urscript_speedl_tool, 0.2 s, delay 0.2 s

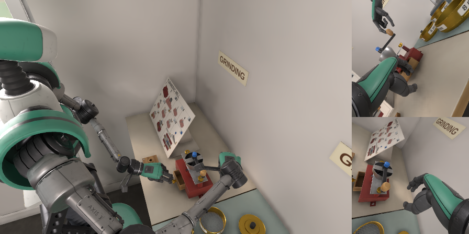R 169 687 495, 4 99 17, 19 -17 97, 38, tips 15 20 124, 23 73 126, 6 73 125, -10 40 66, -21 39 60. L -67 877 579, 49 85 18, -86 45 23, 32, tips 15 -23 124, 23 -71 125, 6 -70 125, -10 -40 66, -21 -39 60. Base. Camera 906, -1 64 77, 100 2 0

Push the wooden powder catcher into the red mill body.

speedl(in_tool([0.000, 0.000, 0.000, 0.00, 0.00, 0.00]), a=5) # right
rq_move(155) # right
set_thumb([0.000, 0.000, 0.000]) # right
set_index([0.000, 0.000, 0.000]) # right
set_middle([0.000, 0.000, 0.000]) # right
set_ring([0.000, 0.000, 0.000]) # right
set_little([0.000, 0.000, 0.000]) # right
speedl(in_tool([-0.021, -0.041, 0.026, 0.00, 0.00, 0.00]), a=5) # left
rq_move(168) # left
set_thumb([0.000, 0.000, 0.000]) # left
set_index([0.000, 0.000, 0.000]) # left
set_middle([0.000, 0.000, 0.000]) # left
set_ring([0.000, 0.000, 0.000]) # left
set_little([0.000, 0.000, 0.000]) # left
set_base([0.000, 0.000, 0.00])
